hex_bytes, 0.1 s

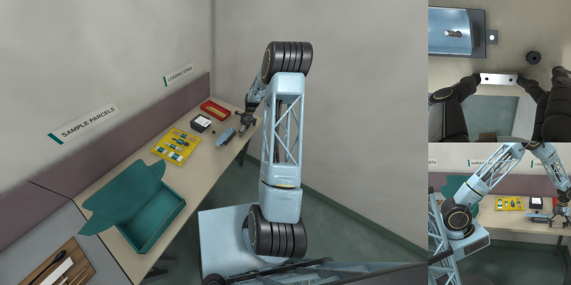R 235 796 773, -1 100 1, 59 0 81, 74, tips 0 -51 176, 30 111 168, 0 46 178, -30 111 168. Camera 819, 0 77 64, 100 0 0

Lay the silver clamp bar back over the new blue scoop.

8028007708008008009B58008008008007EA80F8008008008007F4809
